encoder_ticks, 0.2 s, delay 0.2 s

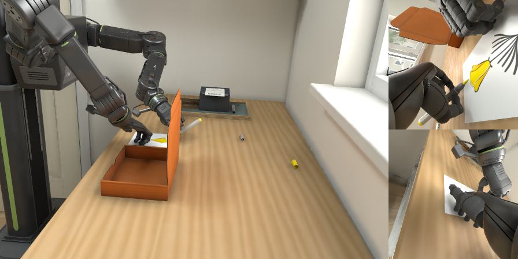R joints -36 130 -6 125 23 11 59, 388 -266 -1, 1 1 -100, 50 86 2, 0, tips 54 80 67, 19 67 89, 4 71 93, -11 66 89, -27 58 76. L joints 87 1 -111 91 16 -45 57, 524 -182 14, 57 -4 -82, -33 90 -28, 3, tips 15 -27 90, 15 -48 92, 6 -38 53, -9 -36 47, -18 -35 43. Torso joints 574. Base. Camera 627 -1259 443, -5 94 -35, 100 7 5
1640,3527,1975,3467,2307,2168,2721,0,54,80,67,19,67,89,4,71,93,-11,66,89,-27,58,76,3035,2063,780,3084,2232,1534,2699,3,15,-27,90,15,-48,92,6,-38,53,-9,-36,47,-18,-35,43,574,0,0,2048

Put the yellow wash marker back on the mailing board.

1625,3534,1982,3462,2309,2166,2724,0,55,80,66,19,67,89,4,77,97,-11,66,89,-27,57,77,3047,2069,783,3084,2247,1543,2689,0,15,-36,85,16,-40,88,6,-38,53,-9,-35,47,-18,-35,43,574,0,0,2048
